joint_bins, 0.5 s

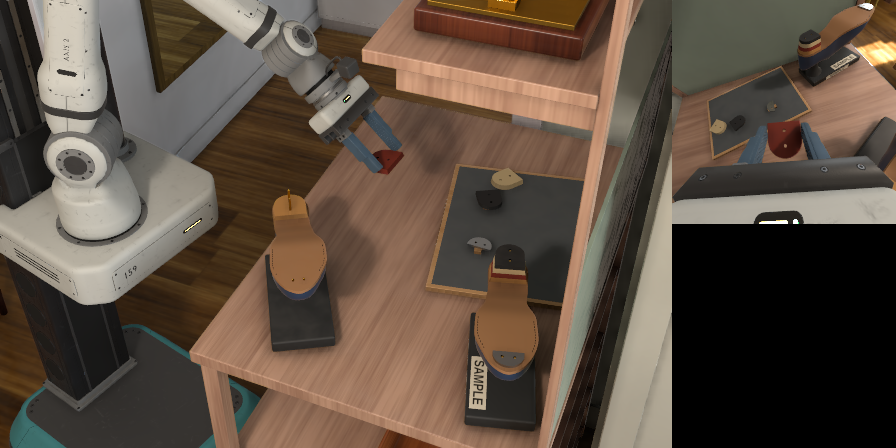R joints -35 3 127 -75 19 -78, 521 239 188, 73 12 -68, 6 -99 -12, 48. Torso joints 444. Camera 1233 -748 1073, -49 59 -65, 79 62 -3

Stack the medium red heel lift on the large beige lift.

110 114 131 181 194 145 87 128
